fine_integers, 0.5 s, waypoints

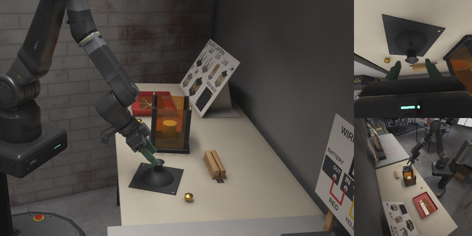R 568 50 86, 54 32 -78, -51 86 1, 66. Base. Camera 1028 -965 738, -33 85 -42, 92 39 8
56782,5007,8570,-6479,23918,2355,6566,0,0,0

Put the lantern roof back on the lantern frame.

58700,6012,5935,-6468,23909,2359,6566,2,9,0
